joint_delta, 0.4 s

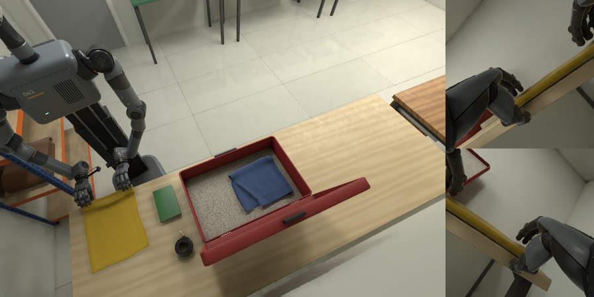R joints -15 29 -57 60 -111 -79 156, 315 -203 18, 81 -13 -57, 56 -10 82, 47, tips 17 16 123, 26 79 125, 6 81 125, -15 79 121. L joints 16 12 -110 47 -72 -90 148, 342 -8 14, 81 -13 -58, -57 9 -82, 48, tips 17 -14 123, 26 -79 125, 6 -79 125, -16 -80 121. Torso joints 849. Base. Camera 1069 229 1172, -46 26 -85, 54 84 -4

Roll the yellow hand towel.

R501501501503501503498489t500505500i500494500m500493500r500495500 L502501501503501502498489t500493500i500507500m500506500r500507500 B500500500
